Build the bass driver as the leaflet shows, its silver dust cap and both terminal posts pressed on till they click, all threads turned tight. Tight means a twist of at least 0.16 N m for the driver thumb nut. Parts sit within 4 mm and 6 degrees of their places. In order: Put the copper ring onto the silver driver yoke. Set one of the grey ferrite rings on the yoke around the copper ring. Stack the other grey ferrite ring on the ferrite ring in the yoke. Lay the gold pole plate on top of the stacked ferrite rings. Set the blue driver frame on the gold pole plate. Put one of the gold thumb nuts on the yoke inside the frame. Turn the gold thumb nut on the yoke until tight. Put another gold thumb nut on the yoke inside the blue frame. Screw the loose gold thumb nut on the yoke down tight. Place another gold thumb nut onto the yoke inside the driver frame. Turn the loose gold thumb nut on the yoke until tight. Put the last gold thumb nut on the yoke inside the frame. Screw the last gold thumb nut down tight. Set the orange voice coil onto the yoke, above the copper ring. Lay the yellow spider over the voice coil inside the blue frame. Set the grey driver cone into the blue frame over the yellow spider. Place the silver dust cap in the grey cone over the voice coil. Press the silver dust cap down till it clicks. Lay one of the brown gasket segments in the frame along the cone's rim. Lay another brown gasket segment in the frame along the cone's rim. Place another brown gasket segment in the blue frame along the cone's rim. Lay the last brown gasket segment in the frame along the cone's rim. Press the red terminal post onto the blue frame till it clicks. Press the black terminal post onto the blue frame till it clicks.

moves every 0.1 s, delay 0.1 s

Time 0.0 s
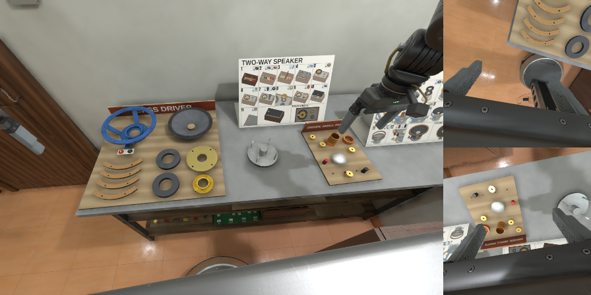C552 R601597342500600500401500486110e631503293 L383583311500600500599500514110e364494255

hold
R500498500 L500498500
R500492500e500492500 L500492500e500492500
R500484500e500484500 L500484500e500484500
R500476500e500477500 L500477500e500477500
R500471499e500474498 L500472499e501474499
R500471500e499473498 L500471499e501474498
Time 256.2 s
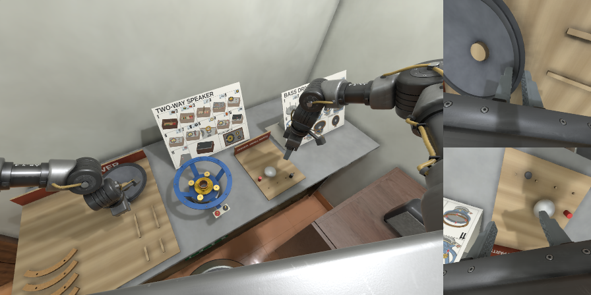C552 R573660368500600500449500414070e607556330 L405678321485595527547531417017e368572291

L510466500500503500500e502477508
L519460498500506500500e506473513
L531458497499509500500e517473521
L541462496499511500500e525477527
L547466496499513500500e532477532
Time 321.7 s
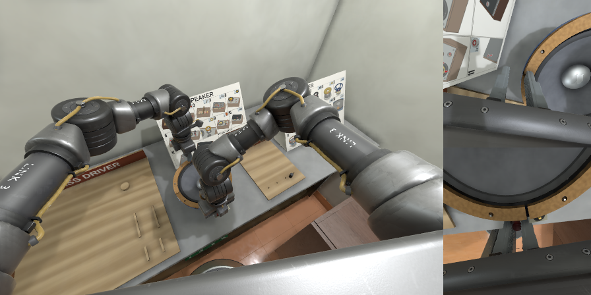C552 R496669307500600500584500555014e540570336 L465661363500600500555500416026e429570320

L500503501500500500500
R500506501
R500500501
R500498501
hold
R500497500
hold
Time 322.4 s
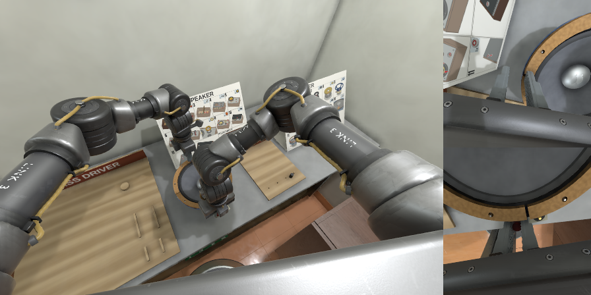C552 R496669306500600500584500554014e540570336 L465661363500600500555500416026e429570320

hold
R500499500
R500500500500500500510
R500500500500500500507
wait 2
R500499501
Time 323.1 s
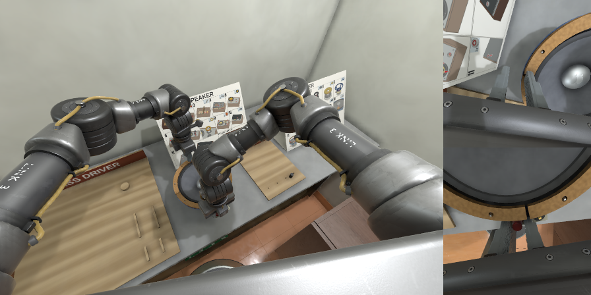C552 R496669306500600500584500554023e540570336 L465661363500600500555500416026e429570320

R501491501
R503481502500500500505
R510470506
R520466512
R534477520e538475510
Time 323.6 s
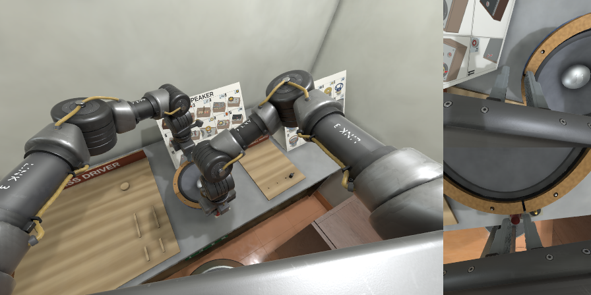C552 R498662307500600501584500554023e542565337 L465661363500600500555500416026e429570320

R545494526499501500500e550486508
R550508529
R550513529500501500500
R550515529500501500500
R550515528
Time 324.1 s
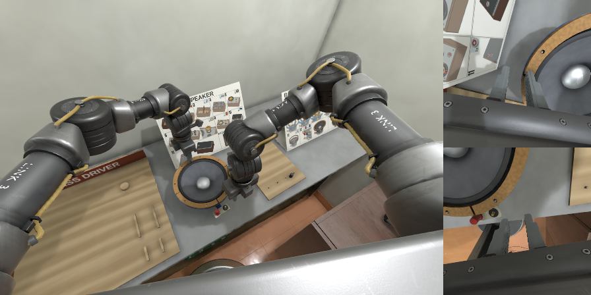C552 R517659318499600500584501554026e565558340 L465661363500600500555500416026e429570320

R550515528500501500500
R549515528
R549515528500501500500e545500488
R548515528
R549515529500501499500
